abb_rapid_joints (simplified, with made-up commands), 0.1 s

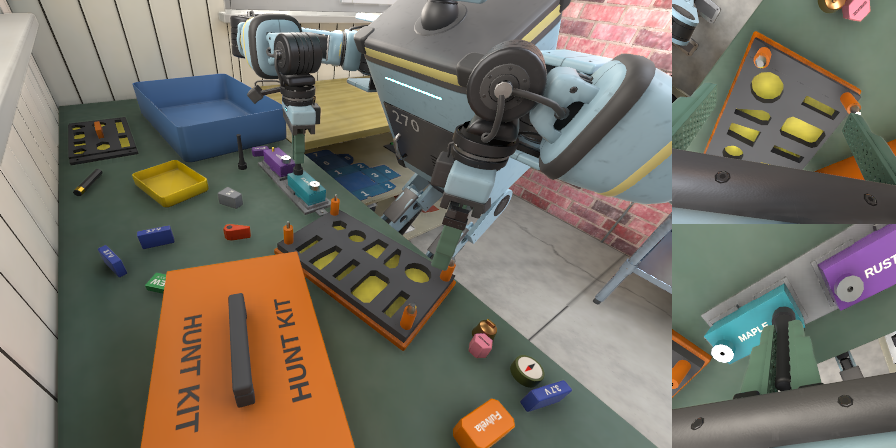R joints 127 29 -86 119 96 -93 -74, 413 -81 91, 0 0 -100, -28 -96 0, 10. L joints 123 71 -72 130 103 -105 0, 382 314 138, -1 1 -100, 87 49 0, 110. Torso joints 322. Base. Camera 728 496 419, -48 -62 -62, -83 56 7
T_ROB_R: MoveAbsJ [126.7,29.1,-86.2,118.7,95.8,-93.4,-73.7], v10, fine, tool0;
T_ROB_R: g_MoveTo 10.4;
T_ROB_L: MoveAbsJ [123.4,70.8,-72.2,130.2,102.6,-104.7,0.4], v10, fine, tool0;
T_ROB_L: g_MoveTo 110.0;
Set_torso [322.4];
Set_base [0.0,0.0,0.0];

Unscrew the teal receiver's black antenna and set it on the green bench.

T_ROB_R: MoveAbsJ [128.9,29.1,-85.8,118.7,97.6,-93.8,-99.0], v100, fine, tool0;
T_ROB_R: g_MoveTo 0.0;
T_ROB_L: MoveAbsJ [125.2,70.5,-71.1,129.8,104.2,-106.0,0.8], v80, fine, tool0;
Set_torso [310.5];
